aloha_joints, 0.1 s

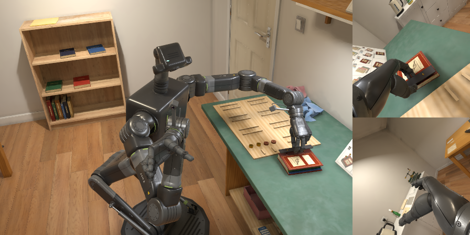R joints 61 33 -3 137 128 113 -84, 381 -480 391, 78 -62 4, -62 -78 0, 96, tips 15 -12 123, 21 106 124, 4 106 125, -13 107 122, -28 104 102. L joints 94 47 -81 80 100 -58 -26, 617 204 55, 3 -2 -100, -58 81 -3, 20, tips 15 -31 124, 24 -66 125, 6 -66 125, -10 -43 56, -22 -42 51. Torso joints 180. Base. Camera 758 -1066 955, -44 74 -51, 88 48 -6
[1.638, 0.813, -1.417, 1.393, 1.751, -1.009, -0.448, 0.21, 0.015, -0.031, 0.124, 0.024, -0.066, 0.125, 0.006, -0.066, 0.125, -0.010, -0.043, 0.056, -0.022, -0.042, 0.051, 1.057, 0.570, -0.050, 2.394, 2.226, 1.973, -1.471, 1.00, 0.015, -0.012, 0.123, 0.021, 0.106, 0.124, 0.004, 0.106, 0.125, -0.013, 0.107, 0.122, -0.028, 0.104, 0.102, 0.180, 0.000, 0.000, 0.000]

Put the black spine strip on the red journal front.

[1.637, 0.813, -1.424, 1.393, 1.754, -1.001, -0.450, 0.06, 0.015, -0.037, 0.122, 0.023, -0.063, 0.124, 0.006, -0.063, 0.124, -0.010, -0.043, 0.056, -0.021, -0.041, 0.051, 1.054, 0.570, -0.050, 2.394, 2.225, 1.973, -1.469, 1.00, 0.015, -0.012, 0.123, 0.021, 0.106, 0.124, 0.004, 0.106, 0.125, -0.013, 0.107, 0.122, -0.028, 0.104, 0.102, 0.180, 0.000, 0.000, 0.000]
